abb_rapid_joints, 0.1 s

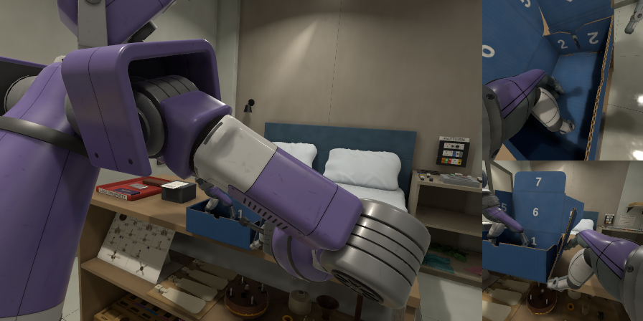R joints 43 65 -55 116 -31 -21 122, 486 -168 849, 38 55 -75, 90 -5 42, 96, tips 22 10 125, 20 105 124, 5 153 102, -18 145 97. L joints 115 24 -119 85 79 -34 24, 550 29 823, -11 11 -99, -70 70 15, 62, tips 15 -9 124, 21 -88 125, 4 -85 125, -12 -85 122. Torso joints 427. Base. Camera -211 -473 1192, 86 48 -15, 49 -87 6
T_ROB_R: MoveAbsJ [43.1,65.4,-54.8,116.2,-30.9,-21.1,122.5], vmax, fine, tool0;
T_ROB_R: g_MoveTo 96.0;
T_ROB_R: Set_thumb [21.8,9.6,124.6];
T_ROB_R: Set_index [20.2,104.8,124.5];
T_ROB_R: Set_middle [5.1,153.3,102.1];
T_ROB_R: Set_ring [-17.6,144.5,97.5];
T_ROB_L: MoveAbsJ [115.4,24.2,-119.0,84.9,79.4,-34.0,24.3], vmax, fine, tool0;
T_ROB_L: g_MoveTo 62.4;
T_ROB_L: Set_thumb [15.1,-9.1,124.2];
T_ROB_L: Set_index [21.2,-88.3,124.9];
T_ROB_L: Set_middle [4.1,-84.7,125.2];
T_ROB_L: Set_ring [-12.4,-85.3,121.8];
Set_torso [427.2];
Set_base [0.0,0.0,0.0];

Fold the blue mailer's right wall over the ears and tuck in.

T_ROB_R: MoveAbsJ [44.1,60.8,-57.7,121.0,-30.1,-37.6,122.0], vmax, fine, tool0;
T_ROB_R: g_MoveTo 95.8;
T_ROB_R: Set_thumb [21.8,9.9,123.8];
T_ROB_R: Set_index [23.2,107.8,123.5];
T_ROB_R: Set_middle [4.1,153.3,102.1];
T_ROB_R: Set_ring [-17.6,143.9,97.9];
T_ROB_L: MoveAbsJ [114.7,23.3,-119.7,83.7,81.1,-35.7,22.6], vmax, fine, tool0;
T_ROB_L: g_MoveTo 47.8;
T_ROB_L: Set_thumb [15.3,-9.5,123.9];
T_ROB_L: Set_index [21.2,-76.4,126.0];
T_ROB_L: Set_middle [3.9,-89.0,125.6];
Set_torso [425.9];
Set_base [0.0,0.1,0.0];
